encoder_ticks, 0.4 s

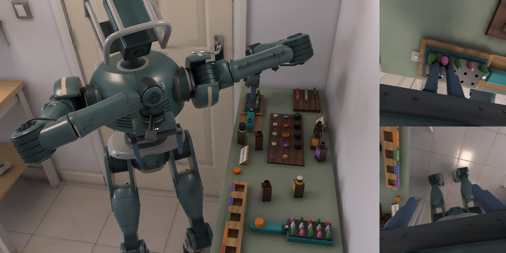R joints 108 12 -78 112 -68 97 -76, 288 20 242, 0 0 -100, 0 -100 0, 110. L joints 144 70 59 118 86 63 52, -176 490 46, -1 0 -100, 90 -43 -1, 16. Torso joints 371. Base. Camera 1098 -28 952, -78 14 -61, 23 97 -7
3273,2181,1163,3327,1276,3156,1184,110,3690,2845,2718,3395,3021,2770,2639,16,371,0,0,2048

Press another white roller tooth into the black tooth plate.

3272,2181,1162,3328,1276,3155,1184,110,3687,2842,2716,3395,3017,2771,2641,14,372,0,0,2048
